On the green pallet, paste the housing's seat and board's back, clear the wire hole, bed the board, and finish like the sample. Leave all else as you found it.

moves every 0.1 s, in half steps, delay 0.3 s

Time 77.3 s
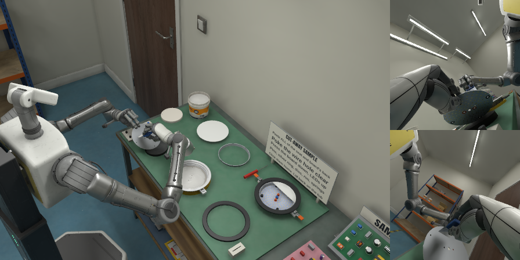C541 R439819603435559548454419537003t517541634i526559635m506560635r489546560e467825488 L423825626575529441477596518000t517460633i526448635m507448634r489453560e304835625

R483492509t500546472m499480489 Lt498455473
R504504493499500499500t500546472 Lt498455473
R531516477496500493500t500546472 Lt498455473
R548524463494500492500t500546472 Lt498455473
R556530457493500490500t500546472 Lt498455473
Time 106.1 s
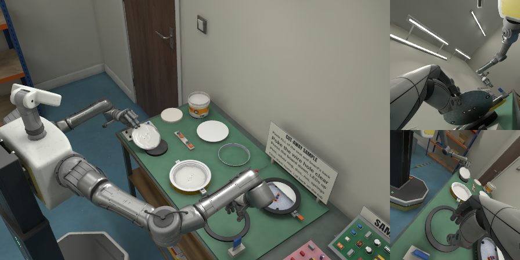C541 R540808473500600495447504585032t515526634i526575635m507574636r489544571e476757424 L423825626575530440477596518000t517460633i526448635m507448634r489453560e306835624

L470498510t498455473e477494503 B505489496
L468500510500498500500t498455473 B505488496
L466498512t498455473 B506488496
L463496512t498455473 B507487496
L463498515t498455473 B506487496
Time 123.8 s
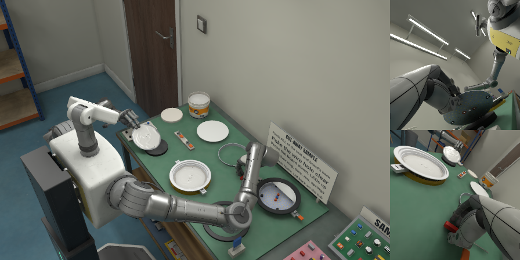C541 R559843555500600500436500577026t515529634i525573635m507570635r489544571e537798461 L424825625574529440477596518000t517460633i525448635m507448634r489453560e324824601

Ri500494500m500495500 Lt498455473
Rt501504500i500493499m500495500 Lt498455473
Rt500499500i500492499m500500499 Lt498455473
Rt500501499i500498499m500498499 Lt498455473
Rt501508498i499497499m500495498r500501499 Lt498455473
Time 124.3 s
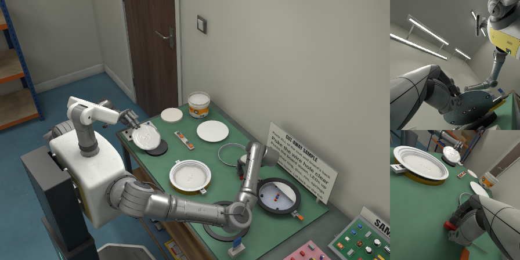C541 R560843555500600500436500577017t516533634i526568636m507565636r489543571e537798461 L424825625574529440477596518000t517460633i525448635m507448634r489453560e324824601

Rt502516496i498494498m500493498r500500497 Lt498455473
R500496497t502519494i498492497m500491496r500500497e503492503 Lt498455473
R500480497t502517495i499491497m499491496r500500497 Lt498455473
R500464497t501517495r500500497 Lt498455473
R500456497t501517494m499491496r500500497 Lt498455473
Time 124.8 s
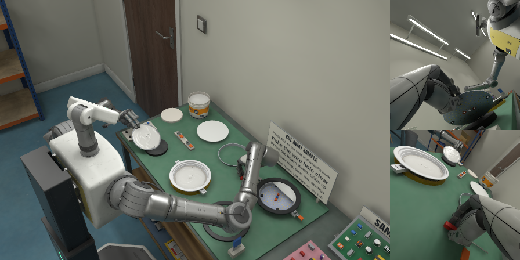C541 R560843555500600500436500577013t516534634i526564636m507564635r489543570e538798461 L424825625574529440477596518000t517460633i525448635m507448634r489453560e324824601

R499460499t502517494r500500497 Lt498455473
R499476499t502517494r500501497 Lt498455473
Rt501517494r500501497 Lt498455473
Rt501517494r500501497 Lt498455473
Rt501517495r500501498 Lt498455473
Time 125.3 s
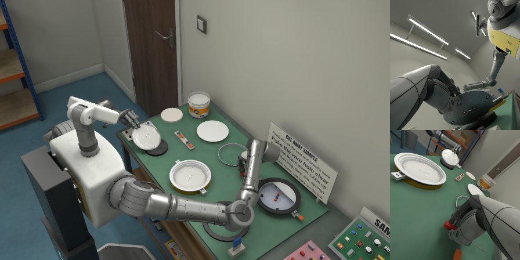C541 R560835555500600500436500577012t516535634i526563635m507563635r489543565e539794461 L424825625574529440477596518000t517460633i525448635m507448634r489453560e324824601

R499494499t501517495r500501499 Lt498455473
R497480497t501517495r500502499 Lt498455473
R494460497501504504500t502517494 Lt498455473
R482440496506516514500t502517494 Lt498455473
R470426496510526524500t502517494 Lt498455473
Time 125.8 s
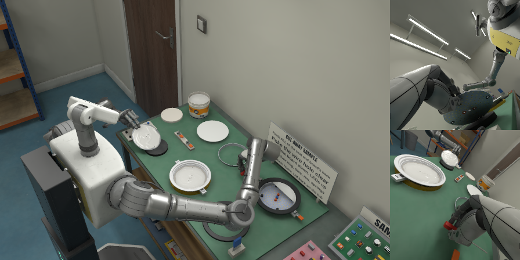C541 R560834555500600500436500577012t516535634i526563635m507563635r489545561e539794461 L424825625574529440477596518000t517460633i525448635m507448634r489453560e324824601

R463420495513532530500t501517494 Lt498455473
R459424493514534531500t501517494 Lt498455473
R458432495514536534500t501517495 Lt498455473
R459446493514536534500t501517495e491516446 Lt498455473
R459464493514536534500t501517495 Lt498455473
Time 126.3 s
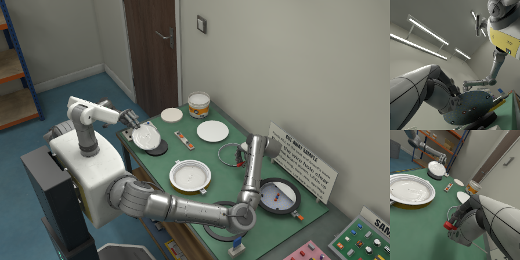C541 R554818555487599507450487586012t516535634i526563635m507563635r489547560e540792454 L424825625574529440477596518000t517460633i525448635m507448634r489453560e324824601

R456482493514536534500t502518494 Lt498455473
R456500493514536534500t502518494 Lt498455473i492522488
R456508493516536532500t502518494 Lt498455473
R455508495516536532500t502518494 Lt498455473
R452502495516536532500t502518494 Lt498455473i492521488
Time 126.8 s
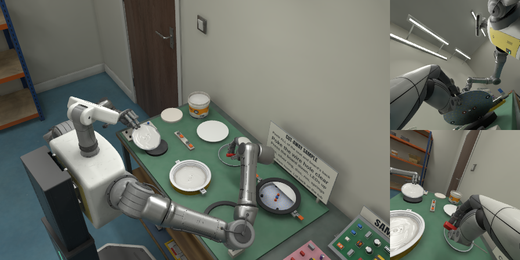C541 R542806555464589527488466593012t516535634i526563635m507563635r489547560e537797440 L424825625574529440477596518000t517460633i525448635m507448634r489453560e324824601

R452496495514536534500t502518494 Lt498455473
R450490496514534534500t502518494 Lt498455473
R452482498516534532500t502518494 Lt498455473
R450476499514536531500t502518494e421604518 Lt498455473
R450474499513536532500t502518494e407616541 Lt498455473
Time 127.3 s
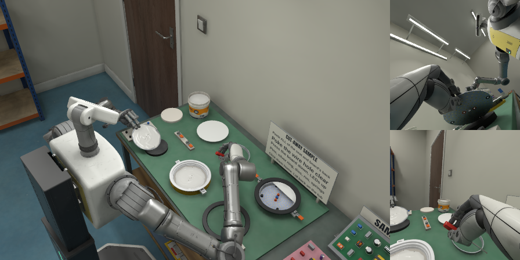C541 R529806555454572552530457585012t516535634i526563635m507563635r489547560e527810426 L424825625574529440477596518000t517460633i526448635m507448634r489453560e324824601

R450476499514536534500t502518494 Lt498455473
R450480499516536532500t502518494i498492497 Lt498455473
R449486501514536531500t502518494 Lt498455473
R449492501512534531500t502518494e371578578 Lt498455473
R453498502512534531500t502518495e435532520 Lt498455473
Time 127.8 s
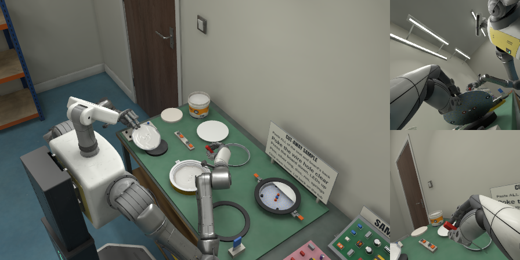C541 R517799556456550575566462564012t516535634i526563635m507563635r489547560e506836431 L424825625574529440477596518000t517460633i526448635m507448634r489453560e324824601

R452504500512534531500t502518495e493500476 Lt498455473
R450510499514534531500t502518495e493502485 Lt498455473
R448508499516534532500t502518494e442526525 Lt498455473
R448506502514532531500t502518494e394538556 Lt498455473
R459502502510526524500t501518494e409528550 Lt498455473
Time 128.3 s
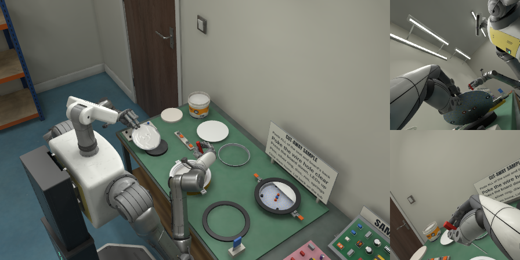C541 R505797557473530592591478534012t516535634i526563635m507563635r489547560e484851440 L424825625574529440477596518000t517460633i526448635m507448634r489453560e325824601

R473502502507518515500t501518494e454512530 Lt498455473
R490502499503508508500t501518494m500492497e487504513 Lt498455473
Rt501518494e500500506 Lt498455473
Rt501518494 Lt498455473
Rt501518494 Lt498455473
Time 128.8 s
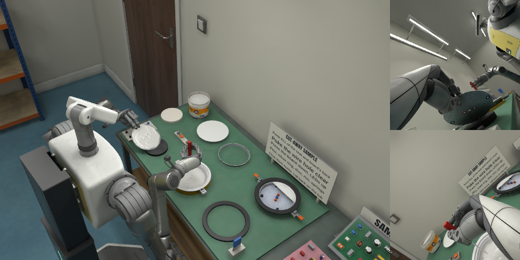C541 R494797557493515599600498508012t516535634i526563635m507563635r489547560e466857448 L423825625574529440477596518000t517460633i526448635m507448634r489453560e325824601

Rt501518494 Lt498455473
Rt501518494 Lt498455473
R500506497t501518494 Lt498455473
R500516494t501518494 Lt498455473
R499530493t501518494 Lt498455473
R498542490t501518494e474502458 Lt498455473
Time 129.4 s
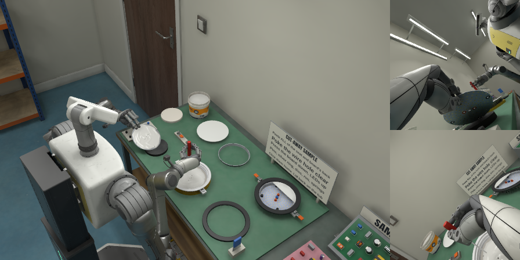C541 R494797557493514599600500507012t516535634i526563635m507563636r489547560e466857449 L424825625574529440477596518000t517460633i526448635m507448634r489453560e325824601

R500544492t501518494i499493498e476500456 Lt498455473
R500536492t501518494e480500466 Lt498455473
R501522493t501518494e486500480 Lt498455473
R501510496t501517494i498492497m499491496e493500493 Lt498455473
Rt501517494e499500499 Lt498455473
